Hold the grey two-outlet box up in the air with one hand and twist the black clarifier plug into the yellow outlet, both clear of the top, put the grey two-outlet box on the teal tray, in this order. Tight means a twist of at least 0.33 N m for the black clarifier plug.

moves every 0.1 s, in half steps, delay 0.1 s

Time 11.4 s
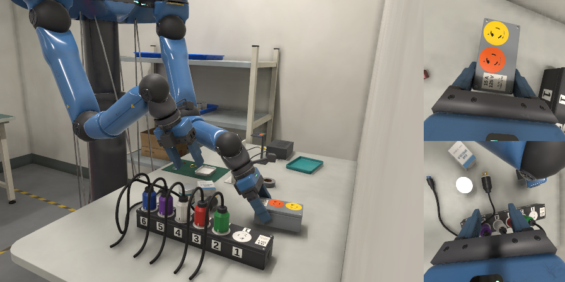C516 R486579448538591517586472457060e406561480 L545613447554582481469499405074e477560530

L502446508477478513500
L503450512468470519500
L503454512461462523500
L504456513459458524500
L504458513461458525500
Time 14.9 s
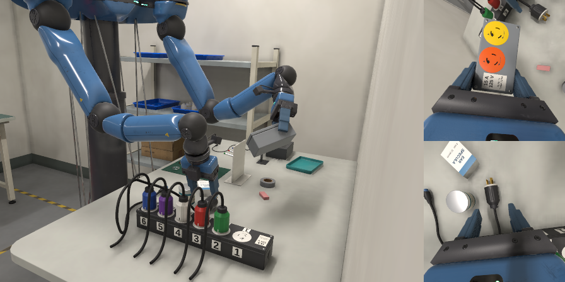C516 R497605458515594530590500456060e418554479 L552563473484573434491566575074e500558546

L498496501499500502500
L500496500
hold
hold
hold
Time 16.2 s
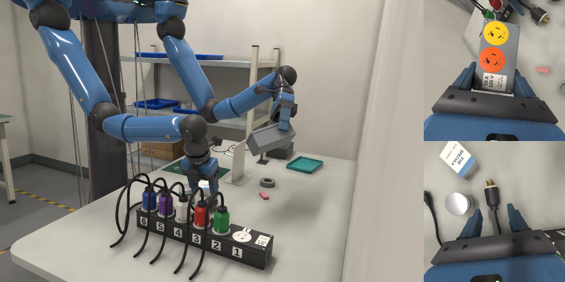C516 R498607459515594530589500455051e419554480 L552563473483573434490566575074e500558546

R507544525500502500500
R508544523
R507538517
R505528511
R502518508
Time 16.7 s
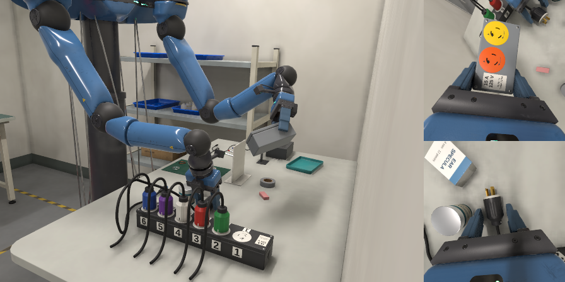C516 R500618465515594530589500454051e419554482 L552563473483573434490566575074e500558546

R501510504
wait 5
R498500501500500500460
R498500501500500500460
R500498500500500500460
hold
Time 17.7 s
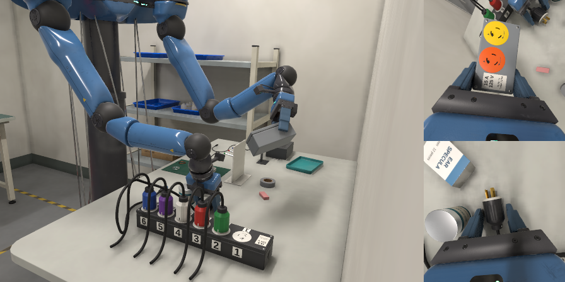C516 R500621466515594530589500454051e420554482 L552563473483573434490566575074e500558546

R498498501500500500460
R498500501500500500490
R500498500500500500490
R500492500500500500490 L496498499
R500482500 L491498498
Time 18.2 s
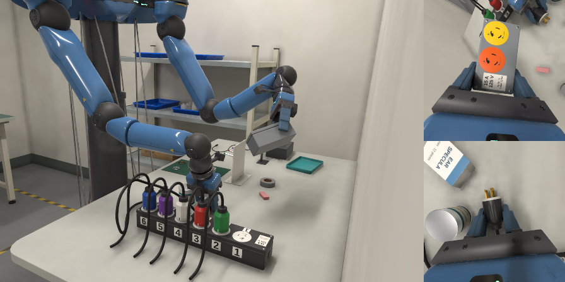C516 R500620466515594530589500454037e420554482 L552563473483573434490566575074e500558546

R498466501 L487496497
R498452501 L480496495499498502500
R498442501499496498500 L475496492497496503500
R498436501498492494500 L471496492497496503500
R496436499494484487500 L469496492
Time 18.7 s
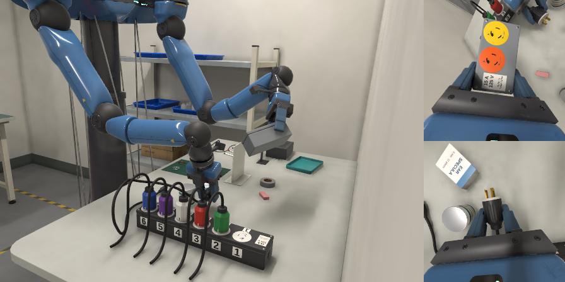C516 R500610465516594530589499455037e419555483 L547563471483572433488566574074e497559546

R494440500490474478500 L471494492497498503500
R491444498484462471500 L471496492497496505500
R491446496478454467500 L469496492497496503500
R491448498476452467500 L468496490497498503500
R489450499472452468500 L469498492497498503500
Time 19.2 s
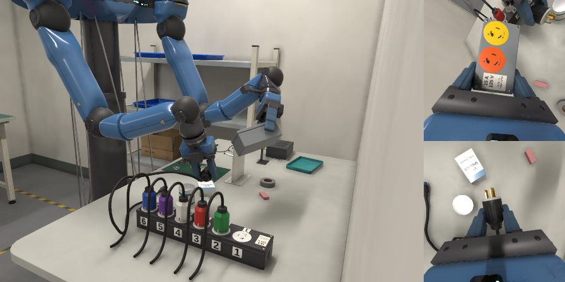C516 R499594465529592524595474484037e412560485 L539562469484570431484567572074e492562547

R489450497471452471500 L471496492497496503500
R489450497470452473500 L471496492
R489450497468452476500 L471496492499498502500
R489452497466450476500 L471496492497496505500
R487454499465448479500 L470496490
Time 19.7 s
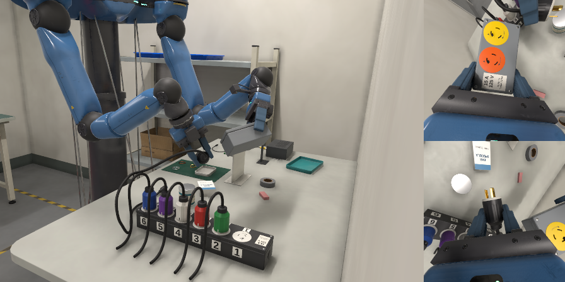C516 R496580464545588516579452538037e405563488 L531562466484569429481568570074e486564548

R485452500465448479500 L470496490497498503500
R485454498465448481500 L469496492497496503500
R485456500464448483500 L469496492497496503500
R485456500464446483500 L471496492497498503500
R485458500465446481500 L471496492497498503500
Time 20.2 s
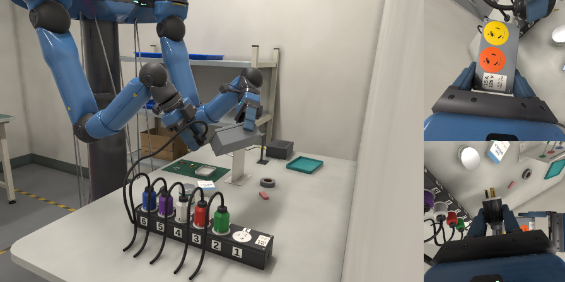C516 R492567464555582513539461584037e402565488 L523561463485567427476569568074e481567549

R487460499465446481500 L471498492497496505500
R486462502465444481500 L471496492
R486464502469444478500 L471496492499498502500
R487466504470446475500 L468496490497498503500
R487466504470448473500 L469496492497496503500
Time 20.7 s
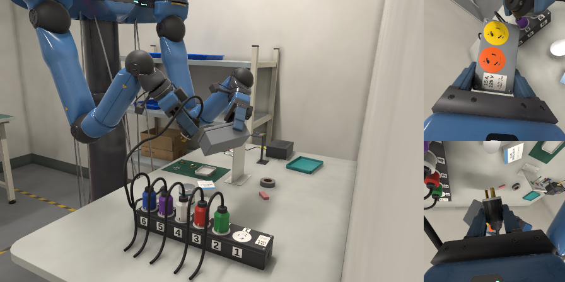C516 R488556464563576519483490598037e401565486 L515561460485565426473569567074e477568551

R487466504471448471500 L471496492497496503500
R487468504472450468500 L473496491497498503500
R487470504473452464500 L473496493497498505500
R487472504472454460500 L478498496
R488470503474456458500 L484498496
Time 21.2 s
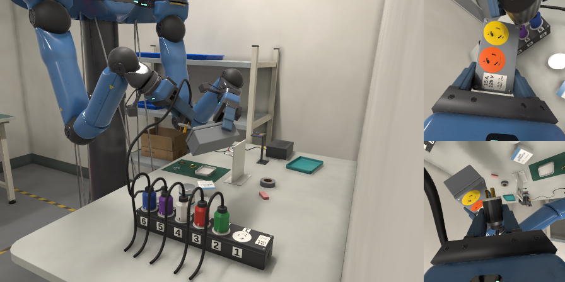C516 R484547464571562532442527577037e398565483 L507561458486563424469570564074e472569552

R488472503476460459500 L491496498
R488476503477466463500
R491482505481474470500
R495486504488482479500
R497492503494490487500 L500498500498498501500
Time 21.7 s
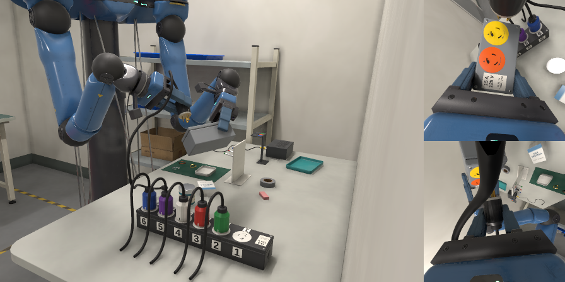C516 R481541465577544547437563545037e393566482 L504561457485563424468570564074e471569553

R498496501496496495500
hold
hold
hold
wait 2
R502504499 L499498502
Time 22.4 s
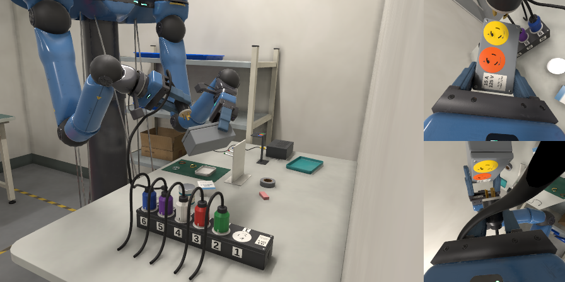C516 R481540465577541549438568540037e393566482 L505561457486563423468570563074e471569553

R505510495499498498500
R509516489498498499500
R514520484498498499500
R515520486
R511518489498500499500
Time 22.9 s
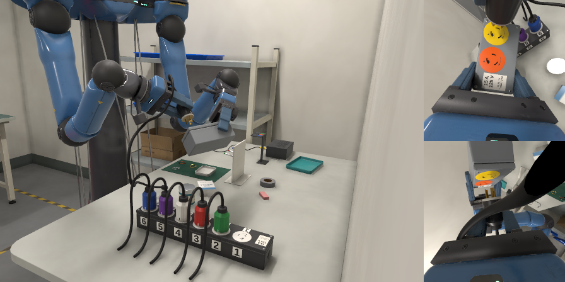C516 R483543463577541549438569538037e394566481 L504561457486563423468570563074e471570553

R506512492
R503508495
R503504495
R503504495
hold
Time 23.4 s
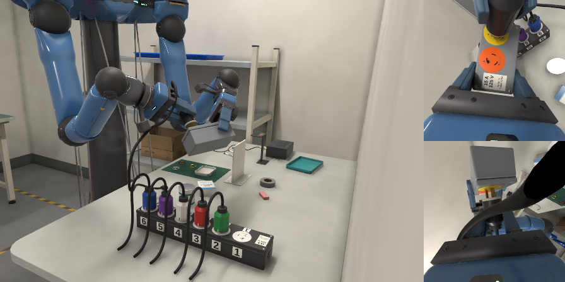C516 R485547460577541549439569538037e394566481 L504561457486563423468570563074e471570553

R501502498
hold
hold
hold
R501502498
